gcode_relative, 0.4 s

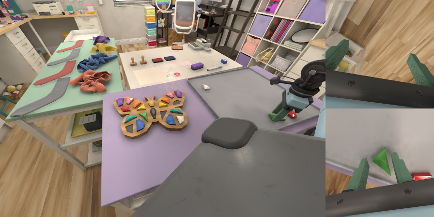R 117 -650 34, 1 1 -100, 23 -97 -1, 43. L 414 335 286, 0 0 -100, 0 100 0, 110. Base. Head -43 46. Camera 198 -55 431, 51 -47 -72, -68 -73 0

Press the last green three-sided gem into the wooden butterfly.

T1 G91 G1 X0.3 Y0.3 Z-7.9 A-0.3 B0.4 C0.0 S19.8
